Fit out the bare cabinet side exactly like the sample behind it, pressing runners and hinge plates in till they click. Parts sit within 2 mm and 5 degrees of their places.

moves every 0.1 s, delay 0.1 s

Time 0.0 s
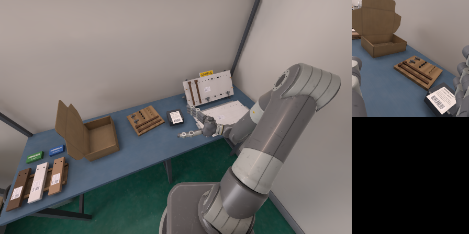C550 R517650371406507533532484593152t500408676i530590678m500590678r470590678e581551319 E499550

hold
Ri500503499r500503499
Ri500513494r500513494
Ri500520490r500520490
Ri500527483r500527483
Ri500521485r500521485
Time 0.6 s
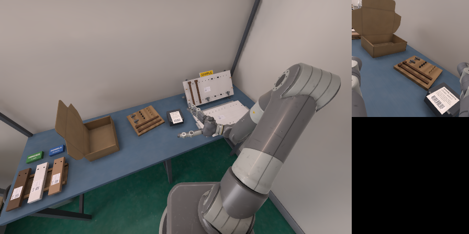C550 R517650371406507534532484593152t500408676i530606671m500590678r470606671e581551319 E499550

Ri500514489r500514489
Ri500507494r500507494
hold
Rt500501500m500499500
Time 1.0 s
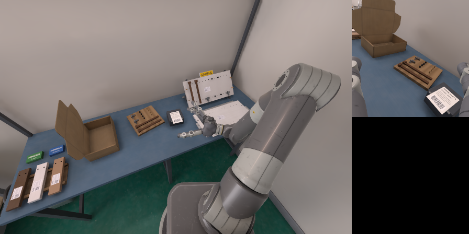C550 R517650371406507534532484593152t500407676i530624658m500590678r470624658e581551319 E499550

R500499500t500509500m500491500
R500498500t500512500m500488500
Rt500511499m500489499
Rt500509499m500490499
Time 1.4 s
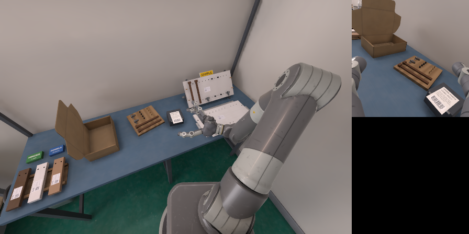C550 R517650371406507534532484593139t500417677i530624657m500579679r470624657e581550319 E499550

Rt500507500m500489500
Rt500507500m500488500
Rt500507500m500488500
Rt500507500m500488500
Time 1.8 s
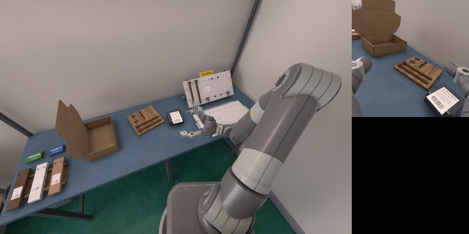C550 R517650371406507534532484593116t500426676i530624657m500566678r470624657e581550319 E499550

Rt500508500m500488500
R499501500499500500500t500508499m500488500
Rt500509500m500488497
R499501500498499500500t500509500m500488492
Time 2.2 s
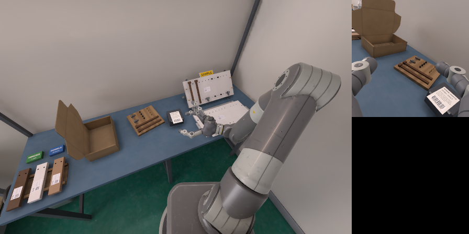C550 R516650371406507533532485594093t500435676i530624657m500551678r470624657e581550319 E499550

R499502500497499500500t500510500m500487486e494500504
R498503501497499500500t500510500m500488486e492500505
R497503501496499500500t500510500m500489491e493500505
R497504501496499500500t500510495m500490495e492499505
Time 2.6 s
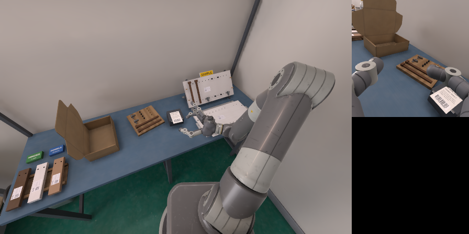C550 R516651371406509532531489595065t500445676i530624657m500534663r470624657e579550320 E499550

R497504500495499499500t500512490m500492499e491500505
R497504501494499499500t500512485m500494499e490499505
R496504501494499500500t500513486m500495500e489500506
R496505501494498500500t500510491e488501507
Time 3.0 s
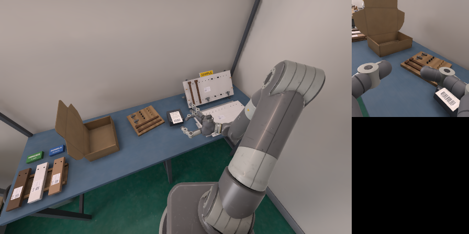C550 R515653372405512529529497596040t500461664i530624657m500524660r470624657e575550323 E499550

R496505501493498499500t500507496e487500506
R495505501493499499500t500505499e486499506
R495505501493499499500t500505500e484499507
R495505501492498498500e483499507
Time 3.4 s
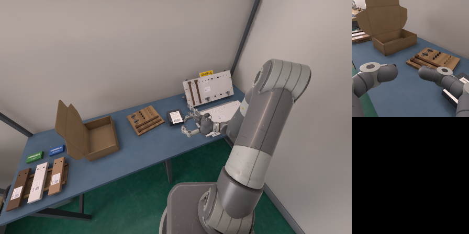C550 R512655372405515526527507596029t500470657i530624657m500522660r470624657e569550326 E499550

R494505502491498498500t500505499i500498502m500494497r500498502e482499506
R494505502491499498500t500502501i500501500m500499500r500501500e481500506
R494504502492499498500t500503499i500499501m500495498r500499501e480500506
R494504502492498498500t500508497i500495504m500490495r500495504e480500505
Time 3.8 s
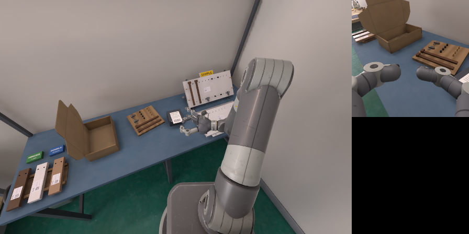C550 R510658373404521521525519595022t500474658i530625657m500519659r470625657e562550329 E499550

R493504502491498498500t500502500i500500499m500503501r500500499e479500505
R492503503490499498500i500505496r500505496e477499504
R492502503491499497500i500503497r500503497e476499503
R492501503491499497500i500503497r500503497e475499502
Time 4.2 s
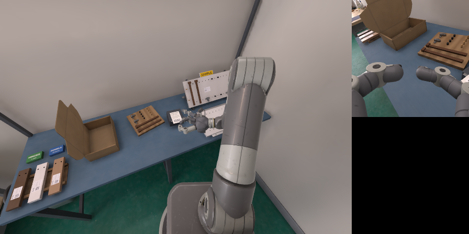C550 R507659374405526515523532592020t500477657i530620661m500520659r470620661e552550331 E499550

R492501503491499496500i500505496r500505496e475499501
R492501504491499496500i500508492r500508492e475499500
R492500504491499496500i500508493r500508493e474499499
R492500504492499495500i500505496r500505496e473499498
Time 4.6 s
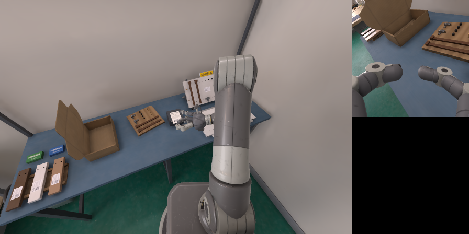C550 R504660375406534509524543587022t500476657i530621660m500522660r470621660e541550332 E499550

R493500505493499494500e473499497
R495501505494499493500i500501499r500501499e473500497
R497502505494500492500e473500496
R499502506495500491500e473500495
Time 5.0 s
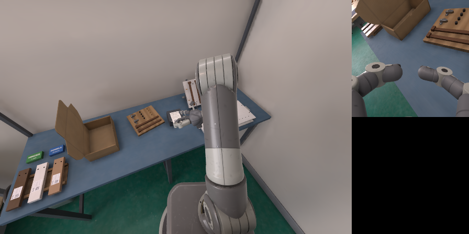C550 R501660377410543504527550582022t500476658i530625657m500522660r470625657e529549331 E499550

R501501507497499490500e473501494
R502500508498499490500e473501492
R503499509499500489500e473501491
R504498510500500488500e473501490
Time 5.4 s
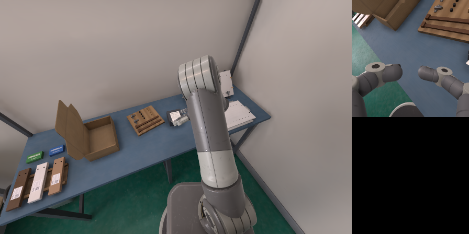C550 R502661380417557501534550580022t500476658i530625657m500522660r470625657e518550328 E499550

R505495511501500488500e473501489
R504493511501500488500e474501487
R503490512502500488500e474501486
R502487513503500489500e475501485
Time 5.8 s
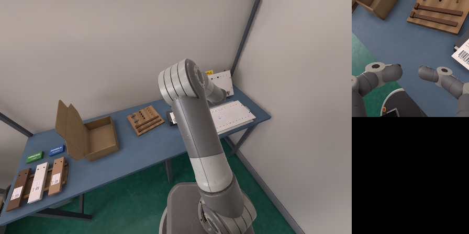C550 R504659385429571501543542580022t500476658i530625657m500522660r470625657e506550323 E499550

R501484513504501489500e475501484
R500482512504501489500e476501482
R498479512505501490500e478501481
R497477512505501491500e479501481
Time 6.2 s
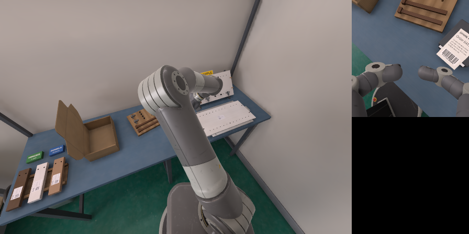C550 R505652391442581506550529582022t500476658i530625657m500522660r470625657e495551316 E499550

R495474512506501491500e480501480
R494473511506501491500e481501479
R493472510506501492500e483501480
R491470509507501493500e484500479
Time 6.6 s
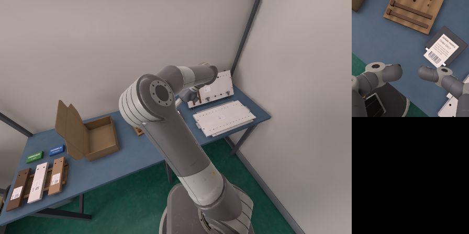C550 R503640396454588515554514583022t500476658i530625657m500522660r470625657e486551307 E499550

R491468508507501494500e485500478
R490467506507501494500e486500478
R489467505507501495500e487500478
R488467504507501495500e489500479
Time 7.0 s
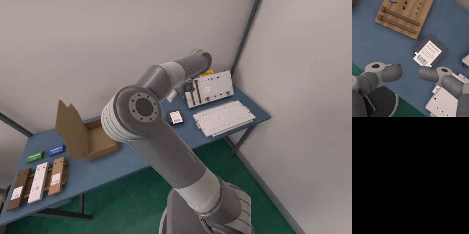C550 R499626400463590525556500583022t500476658i530625657m500522660r470625657e479551297 E499550

R488467502507501496500e490501478
R488467501508500497500
R488468500507500497500
R488468499507501497500
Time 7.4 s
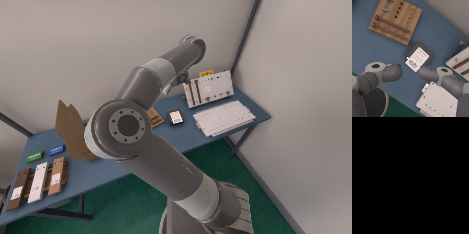C550 R494610401469588536557487581022t500476658i530625657m500522660r470625657e475551288 E499550

R488469498507501498500
R488470497506501498500
R490472497506501499500
R490474496506500499500
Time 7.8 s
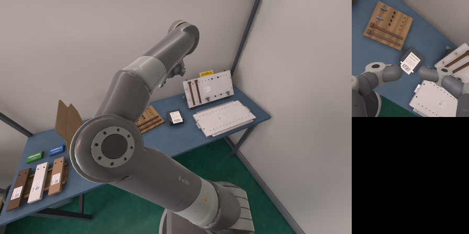C550 R489597400473585545558477578022t500476658i530625657m500522660r470625657e472551279 E499550

R490476495505500499500
R491477495505500500500
R493479496504500500500
R494481496504500500500e500498489
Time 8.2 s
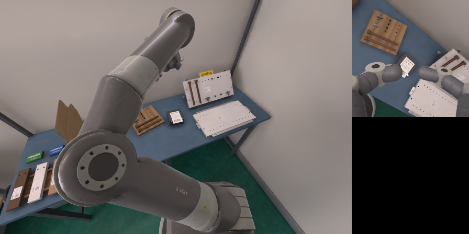C550 R484586398474582552558470576022t500476658i530625657m500522660r470625657e470552272 E499550

R494484496503500500500e500498489
R495486496503501500500e500499491
R496489497503501500500
R497491497502500500500
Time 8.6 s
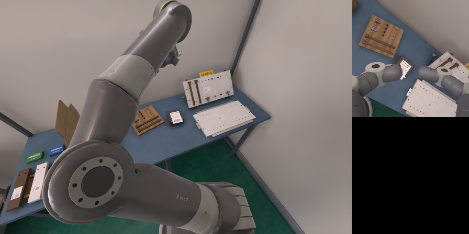C550 R482579397475579556558466574022t500476658i530625657m500522660r470625657e470551268 E499550

R498494498
R499496499
hold
R500500500501500500500
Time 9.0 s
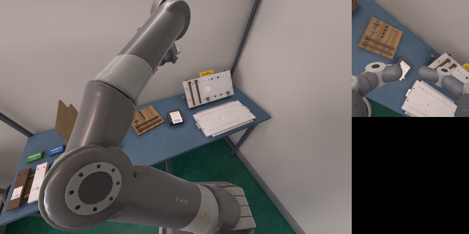C550 R481577396475578557558465573022t500476658i530625657m500522660r470625657e470551266 E499550

hold
hold
hold
B500500495
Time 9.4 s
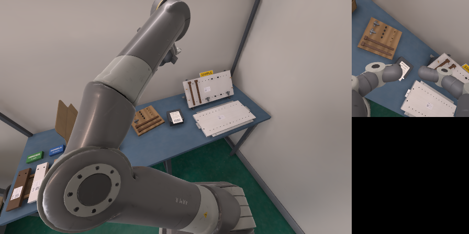C550 R481577396475578558558464573022t500476658i530625657m500522660r470625657e470552266 E499550

B500500483
B500500468
R502500501 B500500455
R503500501 B500500444
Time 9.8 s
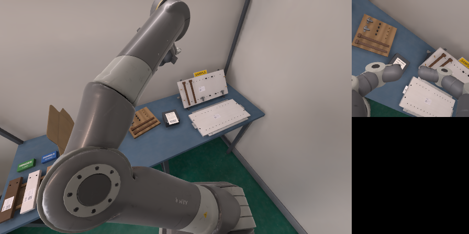C550 R481577396475578558558464573022t500476658i530625657m500522660r470625657e469552265 E499550

B500500435
B500500431
B500500430
B500500431
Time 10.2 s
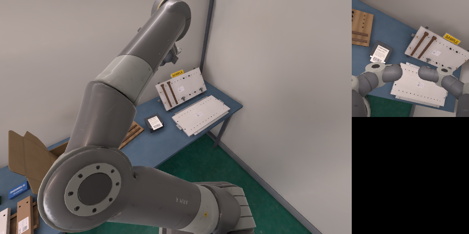C550 R482577396475578558558464573022t500476658i530625657m500522660r470625657e469551264 E499550

B500500437
B500500445
B500500457
B500500470
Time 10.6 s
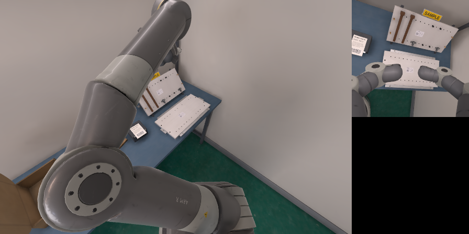C550 R482577396475578558558465573022t500476658i530625657m500522660r470625657e469551265 E499550

R499499499 B500500485
R498499499 B504500496
B515500501
B529500501
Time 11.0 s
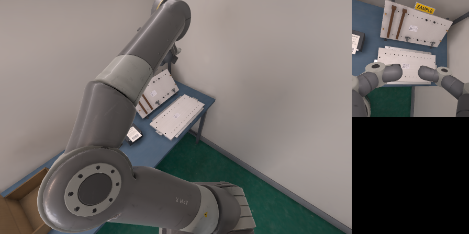C549 R481576396475578558558464573022t500476658i530625657m500522660r470625657e470551266 E499550

B541500500
B551500500
B557500500
B559500500
